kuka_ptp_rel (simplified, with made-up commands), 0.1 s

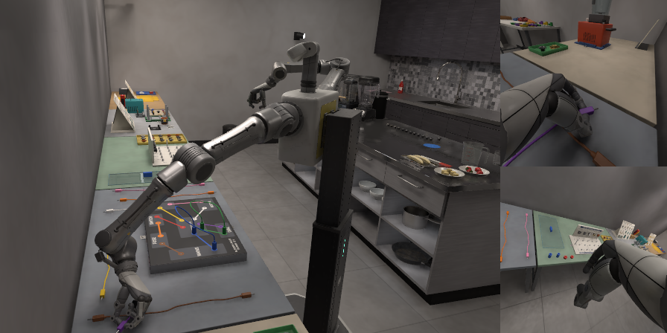R joints 49 114 -41 123 -81 51 -149, 465 -369 406, 0 7 -100, 100 7 0, 14, tips 16 29 122, 18 72 124, 7 47 80, -11 43 72. L joints 32 77 -100 35 -86 64 -4, 209 907 3, -7 61 -79, 99 11 0, 1, tips 17 -37 121, 20 -60 122, 7 -47 72, -11 -44 64. Torso joints 851. Base. Camera -454 1499 759, 43 -85 -32, -89 -46 4

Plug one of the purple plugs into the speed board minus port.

R: PTP_REL {A1 -0.05, A2 0.16, A3 -0.14, A4 -0.03, A5 0.16, A6 -0.23, A7 -0.21}
R: GRIP(14.1)
L: PTP_REL {A1 1.70, A2 2.82, A3 -0.45, A4 4.63, A5 -1.48, A6 0.80, A7 1.96}
L: GRIP(0.0)
L: SET_middle({middle_x 0.0, middle_y -0.1, middle_z -1.8})
L: SET_ring({ring_x 0.0, ring_y -0.6, ring_z -1.0})
